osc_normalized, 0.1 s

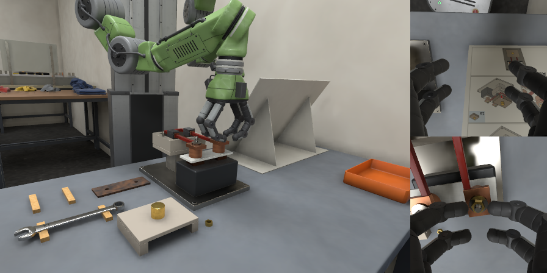R 475 40 121, 0 0 -100, -8 100 0, 20, tips 19 -18 130, 18 18 131, -18 17 131, -18 -17 130. L 259 180 169, 0 0 -100, -20 98 0, 71, tips 18 44 147, 18 -43 146, -18 -44 147, -18 44 146. Base. Camera 948 -262 271, -86 45 -25, 46 89 5

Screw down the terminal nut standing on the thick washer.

[-0.010, 0.020, 0.002, -0.003, 0.002, 0.332, 0.69, 0.000, 0.000, 0.000, 0.000, 0.000, 0.000, 0.000, 0.000, 0.000, 0.000, 0.000, 0.000, 0.000, 0.000, 0.000, 0.000, 0.000, 0.000, -0.14, 0.000, 0.000, 0.000, 0.000, 0.000, 0.000, 0.000, 0.000, 0.000, 0.000, 0.000, 0.000, 0.000, 0.000, 0.000]
